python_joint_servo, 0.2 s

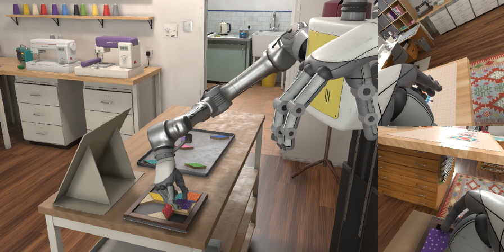R joints 40 32 -54 98 79 -58 0, 529 11 50, -43 21 -88, 46 89 -1, 26, tips 15 21 122, 17 78 124, 7 48 70, -11 45 62. L joints -14 81 56 128 91 -96 27, 405 542 481, 0 0 -100, -100 0 0, 104, tips 9 10 133, 25 -112 135, 7 -113 135, -11 -113 131. Torso joints 823. Base. Camera 645 952 651, -13 -93 -35, -99 14 0
right.servo_j([0.698, 0.550, -0.941, 1.706, 1.377, -1.006, 0.005])
right.gripper.move(0.026)
right.move_thumb(0.015, 0.021, 0.122)
right.move_index(0.017, 0.078, 0.124)
right.move_middle(0.007, 0.048, 0.070)
right.move_ring(-0.011, 0.045, 0.062)
left.servo_j([-0.242, 1.408, 0.973, 2.229, 1.586, -1.681, 0.480])
left.gripper.move(0.104)
left.move_thumb(0.009, 0.010, 0.133)
left.move_index(0.025, -0.112, 0.135)
left.move_middle(0.007, -0.113, 0.135)
left.move_ring(-0.011, -0.113, 0.131)
torso.move(0.823)
base.move(0.000, 0.000, 0.000)

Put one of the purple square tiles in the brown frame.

right.servo_j([0.724, 0.493, -0.952, 1.636, 1.354, -0.990, 0.008])
right.gripper.move(0.010)
right.move_thumb(0.015, 0.026, 0.122)
right.move_index(0.018, 0.074, 0.122)
right.move_middle(0.007, 0.047, 0.070)
left.servo_j([-0.241, 1.408, 0.975, 2.231, 1.587, -1.682, 0.481])
